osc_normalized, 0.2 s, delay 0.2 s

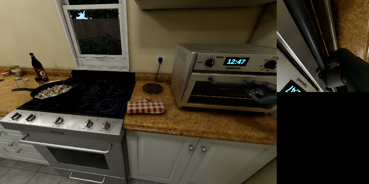R 687 -337 1171, 64 73 24, 30 5 -95, 0, tips 15 44 122, 24 48 125, 5 49 124, -10 41 57, -21 40 52. Base. Head 16 31. Camera 140 21 1383, 82 24 -52, 28 -96 0

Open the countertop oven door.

[-0.188, -0.036, -0.162, 0.000, 0.000, 0.000, 1.00, 0.000, 0.000, 0.000, 0.000, 0.000, 0.000, 0.000, 0.000, 0.000, 0.000, 0.000, 0.000, 0.000, 0.000, 0.000, 0.000, 0.000, 0.000, 0.000, 0.000]
